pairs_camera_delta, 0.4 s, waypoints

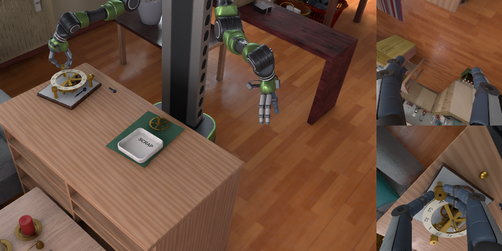R -613 -294 2066, -3 74 68, 98 -10 15, 15, tips 0 -17 144, 12 15 145, -12 16 146. L 308 -39 1585, 11 96 25, 47 -28 84, 126, tips 0 75 145, 12 -74 147, -12 -74 147. Base. Camera 2073, 4 -74 -67

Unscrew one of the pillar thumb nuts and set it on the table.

R: position x=+0 y=-2 z=-2 rotation rx=+0.3 ry=-16.7 rz=-13.7 grip=-15 thumb thumb_x=+0 thumb_y=+14 thumb_z=-5 index index_x=+0 index_y=-10 index_z=-4 middle middle_x=+0 middle_y=-12 middle_z=-4 | L: position x=+0 y=+0 z=+0 rotation rx=+0.0 ry=-0.1 rz=+0.1 | base forward=+0 left=+0 turn_left=+0.0
